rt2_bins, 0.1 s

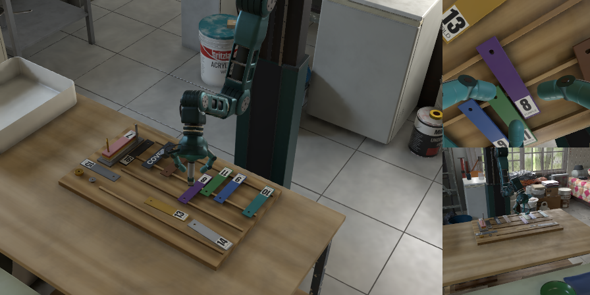R 479 8 83, -1 0 -100, -90 -44 1, 50, tips 0 -33 139, 29 17 139, -29 17 139. Base. Camera 1652 707 1326, -69 -35 -64, -48 88 3

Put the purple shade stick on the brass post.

0 128 130 121 128 128 128 168 128 128 128 128 128 128 128 128 128 128 128 128
